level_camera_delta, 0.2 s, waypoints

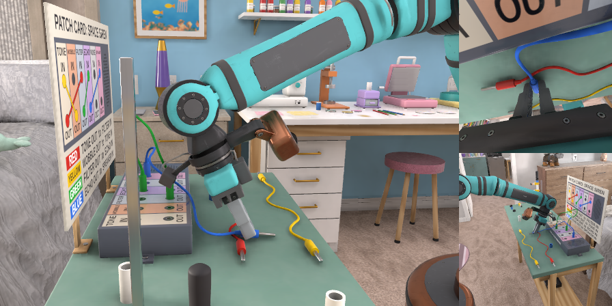R 33 281 621, 43 90 2, -7 1 100, 13. Camera 300, 0 24 97, 100 -1 0

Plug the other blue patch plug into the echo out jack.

R473383530497501554487
